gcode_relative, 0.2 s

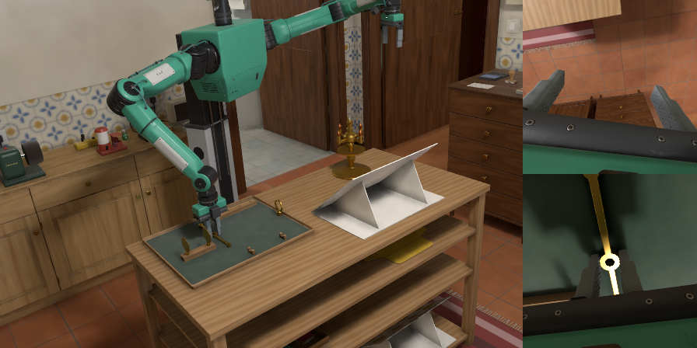R 364 -590 20, 0 0 -100, 33 94 0, 23. L 623 418 484, 0 0 -100, -77 64 1, 110. Base. Camera 1444 -1738 902, -54 74 -40, 83 55 -10

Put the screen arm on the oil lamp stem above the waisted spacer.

T1 G91 G1 X-0.1 Y1.2 Z12.8 A0.0 B0.1 C-0.5 S0.0
T2 G91 G1 X0.4 Y-0.1 Z-0.1
